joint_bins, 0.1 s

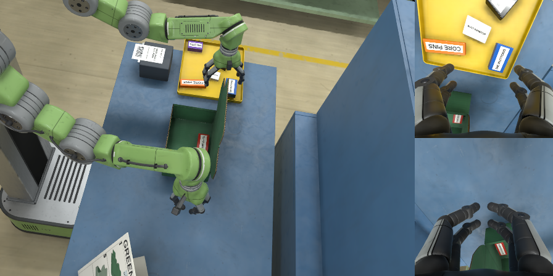R joints 12 20 34 60 126 141 -48, 603 -305 951, 9 0 -100, -94 33 -8, 12, tips 19 -14 146, 18 14 146, -18 15 146, -18 -14 146. L joints 1 38 14 53 135 127 -32, 658 208 916, 5 0 -100, 97 25 4, 108, tips 19 62 147, 18 -62 147, -18 -62 147, -18 61 147. Torso joints 749. Base. Camera 553 -748 2064, 6 52 -85, 98 11 13

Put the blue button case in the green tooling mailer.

128 128 128 128 128 128 128 26 128 128 128 128 128 128 128 128 128 128 128 128 130 142 119 113 135 115 120 218 128 128 128 128 128 128 128 128 128 128 128 128 128 128 128 128
